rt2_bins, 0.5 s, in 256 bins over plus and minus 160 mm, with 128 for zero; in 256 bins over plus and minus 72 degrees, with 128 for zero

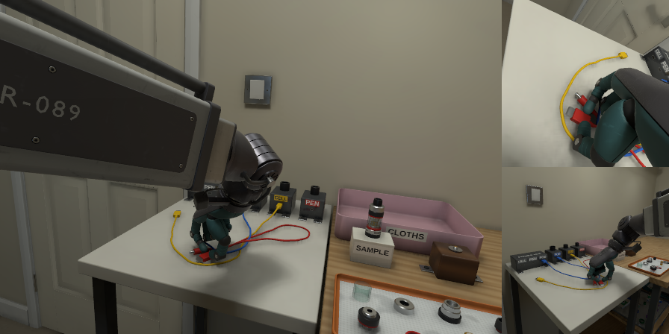R 530 -135 3, -4 -4 -100, 65 76 -6, 0, tips 16 35 105, 21 59 104, 7 33 71, -8 29 64, -17 30 57. Base. Camera 36 -300 302, 96 18 -22, 20 -98 6

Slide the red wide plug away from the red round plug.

0 126 123 134 128 129 131 253 128 126 130 128 129 130 128 128 128 128 128 128 128 128 128 128 128 128
